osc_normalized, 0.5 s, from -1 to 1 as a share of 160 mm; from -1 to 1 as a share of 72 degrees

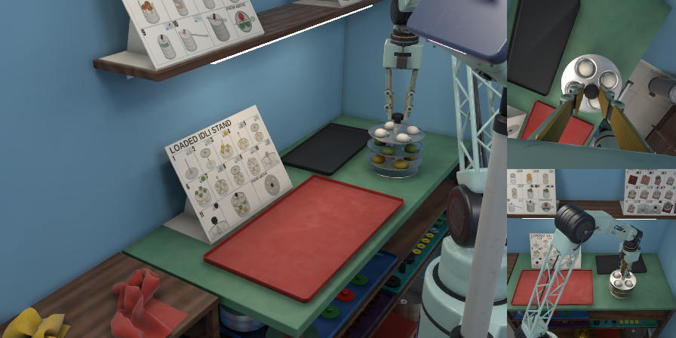R 455 -564 1031, 0 0 -100, -95 -30 0, 37. Camera -175 1226 1715, 51 -74 -43, -83 -56 -2

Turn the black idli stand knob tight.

[-0.002, 0.000, 0.000, 0.000, 0.000, -0.542, 1.00]
